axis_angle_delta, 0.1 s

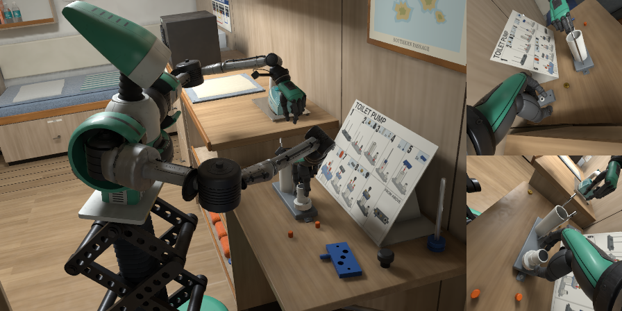R 518 24 890, 0 1 -100, -29 96 1, 43, tips 15 18 124, 24 75 125, 7 76 125, -10 40 66, -22 39 59. L 493 378 974, -1 0 -100, -64 77 0, 11, tips 15 -28 124, 15 -66 126, 6 -44 74, -10 -40 66, -22 -39 60. Base. Camera 491 -1128 1550, -13 90 -42, 99 10 -10

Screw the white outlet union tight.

right position: -0.1 0.1 0.0; rotation: 0.00 0.00 1.00 25.9; gripper: 4.3; index: 0.0 0.0 0.0; ring: 0.0 0.0 0.0; little: 0.0 0.0 0.0
left position: 0.0 0.0 0.0; rotation: -0.94 0.33 -0.03 0.1; gripper: 1.2; thumb: 0.0 0.0 0.0; index: 0.0 0.0 0.0; middle: 0.0 0.0 0.0; ring: 0.0 0.0 -0.1; little: 0.0 0.0 0.0
base: 0.0 0.0 0.0
